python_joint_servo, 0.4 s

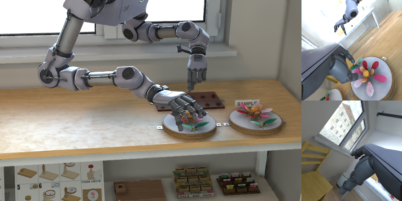R joints -32 2 134 137 28 -134, 406 -236 217, 67 -20 -71, 67 -25 70, 96, tips 15 -12 123, 26 105 124, 5 106 125, -16 106 122, -40 102 103. L joints -30 22 138 60 -74 -56, 258 171 155, 9 -22 -97, -29 93 -24, 19, tips 15 -22 125, 23 -70 126, 5 -43 74, -11 -40 66, -27 -38 59. Torso joints 617. Base. Camera 897 -1605 930, -38 83 -41, 90 43 2
right.servo_j([-0.556, 0.041, 2.336, 2.393, 0.497, -2.338])
right.gripper.move(0.096)
right.move_thumb(0.015, -0.012, 0.123)
right.move_index(0.026, 0.105, 0.124)
right.move_middle(0.005, 0.106, 0.125)
right.move_ring(-0.016, 0.106, 0.122)
right.move_little(-0.040, 0.102, 0.103)
left.servo_j([-0.528, 0.380, 2.406, 1.055, -1.300, -0.982])
left.gripper.move(0.019)
left.move_thumb(0.015, -0.022, 0.125)
left.move_index(0.023, -0.070, 0.126)
left.move_middle(0.005, -0.043, 0.074)
left.move_ring(-0.011, -0.040, 0.066)
left.move_little(-0.027, -0.038, 0.059)
torso.move(0.617)
base.move(0.000, 0.000, 0.000)

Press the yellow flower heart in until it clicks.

finish()
